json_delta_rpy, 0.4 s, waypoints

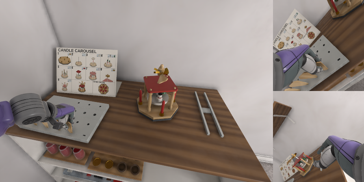R 437 -456 1020, 32 93 -18, 95 -33 1, 15, tips 15 26 125, 15 68 126, 7 43 74, -10 41 66. L 472 362 877, -1 21 -98, -100 8 3, 2, tips 15 -35 125, 24 -52 126, 7 -52 126, -10 -40 66. Base. Head 9 36. Camera 177 13 1314, 80 12 -59, 15 -99 0

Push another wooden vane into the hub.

{"right": {"position": {"x": -0.2, "y": 0.0, "z": 0.0}, "thumb": {"thumb_x": 0.0, "thumb_y": -0.4, "thumb_z": 0.0}, "index": {"index_x": -0.1, "index_y": -0.2, "index_z": -0.1}, "middle": {"middle_x": -0.1, "middle_y": 0.1, "middle_z": -0.2}, "ring": {"ring_x": 0.0, "ring_y": 0.0, "ring_z": -0.5}}, "left": {"position": {"x": 0.0, "y": 0.0, "z": 4.0}, "grip": 0.00, "thumb": {"thumb_x": 1.0, "thumb_y": -9.0, "thumb_z": -3.1}, "index": {"index_x": -2.0, "index_y": 4.2, "index_z": -2.0}, "middle": {"middle_x": -1.1, "middle_y": 3.4, "middle_z": -2.2}, "ring": {"ring_x": 0.0, "ring_y": 0.0, "ring_z": -3.0}}}
